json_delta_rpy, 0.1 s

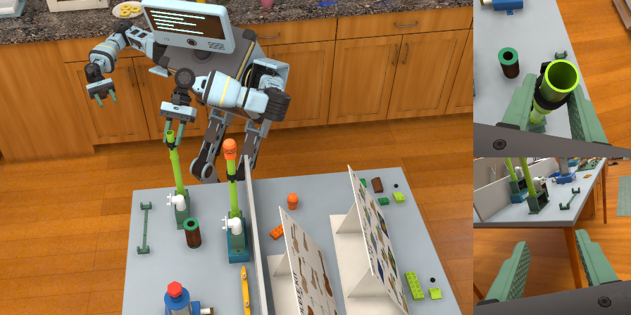R 383 -338 159, 54 83 -10, 84 -55 1, 48. L 600 173 341, 72 12 -69, 17 -99 0, 33. Base. Camera 1553 1040 1514, -59 -38 -71, -50 86 -5

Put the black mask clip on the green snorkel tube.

{"left": {"position": {"x": 0.0, "y": 0.1, "z": -13.2}, "grip": 0.20}}
